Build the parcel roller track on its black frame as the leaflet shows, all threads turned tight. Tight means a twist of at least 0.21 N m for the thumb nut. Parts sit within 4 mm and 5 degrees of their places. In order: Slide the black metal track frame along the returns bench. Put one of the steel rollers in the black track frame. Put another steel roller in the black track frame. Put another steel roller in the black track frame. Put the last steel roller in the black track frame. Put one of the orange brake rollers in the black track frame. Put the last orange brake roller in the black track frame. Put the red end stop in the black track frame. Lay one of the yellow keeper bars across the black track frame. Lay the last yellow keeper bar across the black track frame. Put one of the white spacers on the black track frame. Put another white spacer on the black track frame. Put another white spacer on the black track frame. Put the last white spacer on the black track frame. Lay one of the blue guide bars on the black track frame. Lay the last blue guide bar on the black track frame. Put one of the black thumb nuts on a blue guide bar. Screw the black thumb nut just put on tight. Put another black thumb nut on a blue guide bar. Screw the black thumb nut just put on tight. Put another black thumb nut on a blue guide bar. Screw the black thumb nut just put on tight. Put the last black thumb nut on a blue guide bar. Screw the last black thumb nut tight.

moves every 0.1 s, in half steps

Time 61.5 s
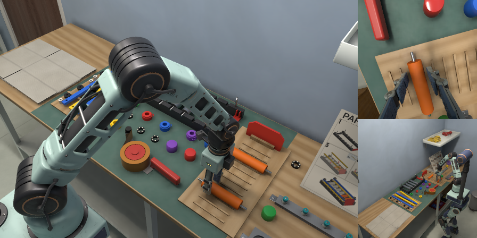C545 R528722397499600501563500577047e480585367

R500514500
R500506500
hold
R502500500498500500460
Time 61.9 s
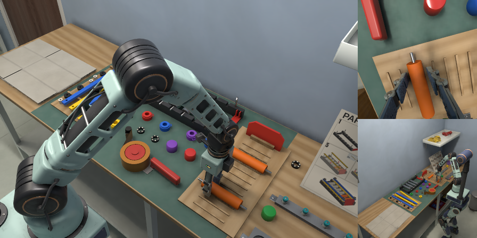C545 R528724397499600501563500577047e481586367

R500500500498500500460
R500500502500500500460
R500498500500500498464
hold
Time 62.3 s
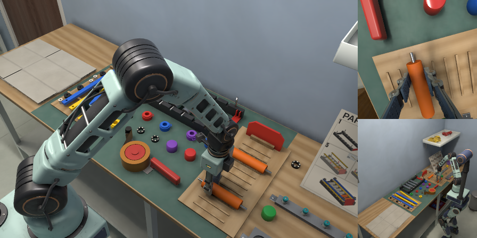C545 R528724397499600500564500577034e480586368

R500498500500500500500
hold
R500500500
hold
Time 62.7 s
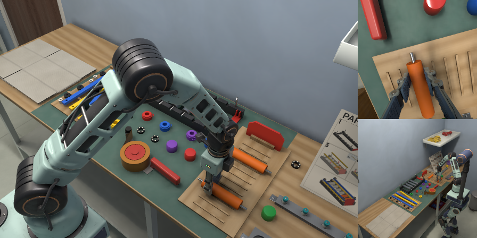C545 R528724397499600500564500577034e481586368

hold
R500490500e498494490
R500478502
R500462508500496500500
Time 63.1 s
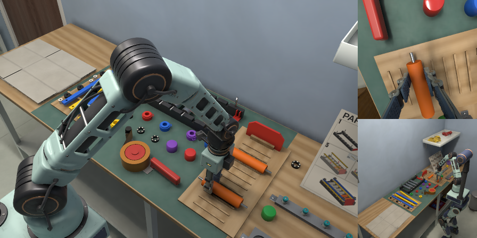C545 R528721397499600500563500577034e480585366

R499452518500490500500
R499444530500480500500
R497444540500472500500
R498444550500468500500
